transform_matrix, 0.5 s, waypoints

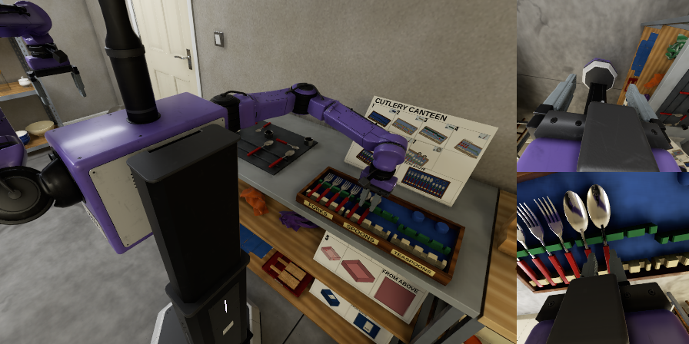R -349 -477 920, 0 1 -100, -100 -1 0, 25. L 522 39 1183, 0 0 -100, 0 -100 0, 94. Base. Camera -465 210 1486, 52 -60 -60, -74 -67 3
right matrix: 0.010 -1.000 0.005 -0.349 -1.000 -0.010 0.011 -0.477 -0.011 -0.005 -1.000 0.920; gripper: 0.025
left matrix: 1.000 0.000 0.001 0.522 0.000 -1.000 0.000 0.039 0.001 0.000 -1.000 1.183; gripper: 0.094
base: 0.000 0.000 0.000

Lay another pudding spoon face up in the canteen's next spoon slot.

right matrix: 0.010 -1.000 0.002 -0.161 -1.000 -0.010 0.010 -0.549 -0.010 -0.002 -1.000 0.940
left matrix: 1.000 0.000 0.000 0.523 0.000 -1.000 0.000 0.039 0.000 0.000 -1.000 1.182
